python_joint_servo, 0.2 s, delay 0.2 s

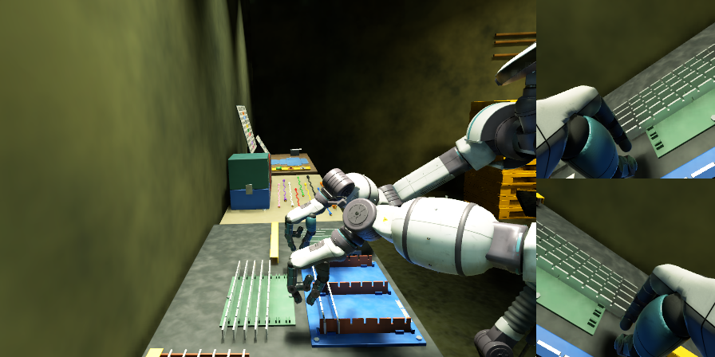R joints 71 23 -49 100 18 -86 48, 816 -31 90, 12 -1 -99, 99 0 12, 0, tips 21 43 153, 24 73 154, 9 54 89. L joints 89 57 -74 102 43 -58 53, 818 294 90, 12 0 -99, -99 1 -12, 0, tips 22 -43 153, 24 -73 155, 9 -55 87. Torso joints 479. Base. Camera 869 1078 558, 3 -98 -20, -100 -3 -4
right.servo_j([1.243, 0.396, -0.849, 1.740, 0.317, -1.496, 0.844])
right.gripper.move(0.000)
right.move_thumb(0.021, 0.043, 0.153)
right.move_index(0.024, 0.073, 0.154)
right.move_middle(0.009, 0.054, 0.089)
left.servo_j([1.558, 0.990, -1.292, 1.773, 0.747, -1.015, 0.927])
left.gripper.move(0.000)
left.move_thumb(0.022, -0.043, 0.153)
left.move_index(0.024, -0.073, 0.155)
left.move_middle(0.009, -0.055, 0.087)
torso.move(0.479)
base.move(0.000, 0.000, 0.000)

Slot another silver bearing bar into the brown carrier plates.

right.servo_j([1.319, 0.318, -0.850, 1.462, 0.331, -1.336, 0.764])
right.gripper.move(0.001)
right.move_thumb(0.021, 0.042, 0.153)
right.move_index(0.023, 0.073, 0.155)
right.move_middle(0.009, 0.054, 0.093)
left.servo_j([1.593, 0.841, -1.305, 1.496, 0.797, -0.934, 0.805])
left.move_index(0.025, -0.072, 0.155)
left.move_middle(0.009, -0.054, 0.093)
